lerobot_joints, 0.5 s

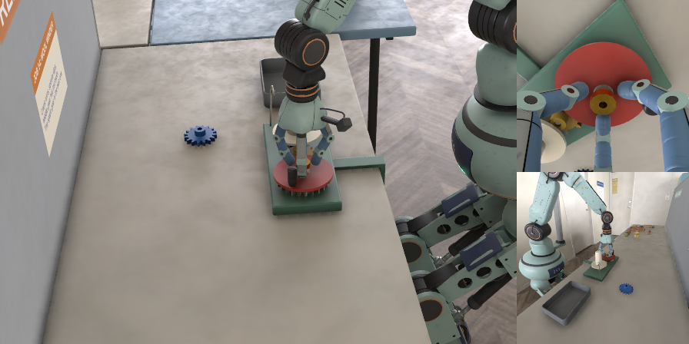R joints -25 19 111 -8 40 8, 392 188 67, 1 0 -100, 93 38 1, 37, tips 0 -26 146, 23 13 147, -23 14 147. Torso joints 163. Base. Camera 505 1533 1004, -2 -82 -58, -100 5 -5
{"j1.pos": -24.8, "j2.pos": 19.0, "j3.pos": 110.7, "j4.pos": -7.5, "j5.pos": 40.0, "j6.pos": 8.0, "grip.pos": 26, "thumb_x.pos": 0.0, "thumb_y.pos": -26.1, "thumb_z.pos": 146.3, "index_x.pos": 23.3, "index_y.pos": 13.1, "index_z.pos": 146.6, "middle_x.pos": -22.9, "middle_y.pos": 13.6, "middle_z.pos": 146.8, "t1.pos": 163.1, "forward.pos": 0.0, "left.pos": 0.0, "turn_left.pos": 0.0}

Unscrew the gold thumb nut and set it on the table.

{"j1.pos": -24.8, "j2.pos": 19.0, "j3.pos": 110.6, "j4.pos": -7.5, "j5.pos": 40.1, "j6.pos": 71.7, "grip.pos": 26, "thumb_x.pos": 0.0, "thumb_y.pos": -26.2, "thumb_z.pos": 146.3, "index_x.pos": 23.5, "index_y.pos": 13.3, "index_z.pos": 146.7, "middle_x.pos": -22.7, "middle_y.pos": 13.6, "middle_z.pos": 146.8, "t1.pos": 163.1, "forward.pos": 0.0, "left.pos": 0.0, "turn_left.pos": 0.0}
